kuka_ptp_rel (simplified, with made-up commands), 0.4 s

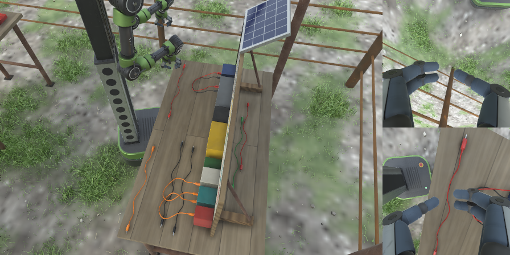R joints -36 -16 109 24 -110 38, 284 -14 957, 21 15 -97, 98 -3 21, 24, tips 0 -21 129, 12 20 131, -12 20 130. L joints 39 -13 106 -26 -110 -42, 282 451 954, 18 14 -97, -98 2 -18, 25, tips 0 22 130, 12 -21 131, -12 -20 131. Torso joints 838. Base. Camera 176 -1367 2248, 10 55 -83, 99 -16 0

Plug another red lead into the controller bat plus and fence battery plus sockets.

R: PTP_REL {A1 -1.19, A2 0.32, A3 -0.13, A4 0.07, A5 0.20, A6 1.27}
L: PTP_REL {A1 1.09, A2 0.40, A3 -0.65, A4 0.02, A5 0.56, A6 -0.97}
L: GRIP(25.1)
SET_base({forward -18.2, left -92.6, turn_left -10.55})
